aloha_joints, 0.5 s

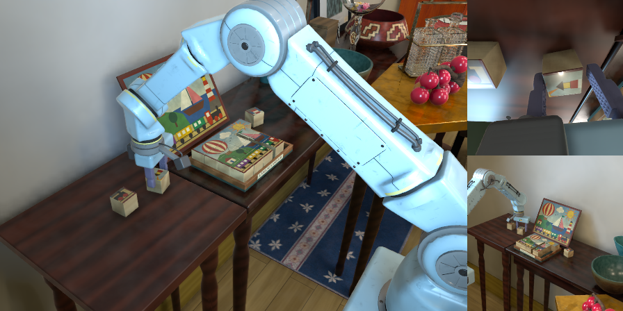R joints -6 49 -4 83 -10 56 -31, 657 36 35, 0 0 -100, 29 -96 0, 49. Torso joints 540. Base. Camera 104 513 595, 47 -68 -57, -82 -58 1
[-0.103, 0.861, -0.073, 1.450, -0.180, 0.974, -0.546, 0.68, 0.540, 0.000, 0.000, 0.000]

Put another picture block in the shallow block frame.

[-0.104, 0.861, -0.073, 1.452, -0.180, 0.973, -0.545, 0.11, 0.540, 0.000, 0.000, 0.000]
